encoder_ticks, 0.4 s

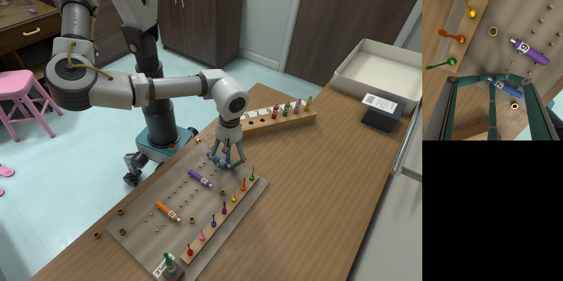R joints 60 56 -82 106 68 -78 -116, 528 -297 22, 0 0 -100, -98 21 0, 19, tips 0 -18 200, 13 7 201, -13 7 201. Torso joints 396. Base. Camera 724 -790 724, -31 60 -74, 89 45 -1
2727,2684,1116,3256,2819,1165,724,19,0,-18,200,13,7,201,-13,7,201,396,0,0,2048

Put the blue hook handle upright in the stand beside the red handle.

2735,2691,1120,3274,2818,1153,733,4,0,-13,198,3,3,198,-3,3,198,396,0,0,2048
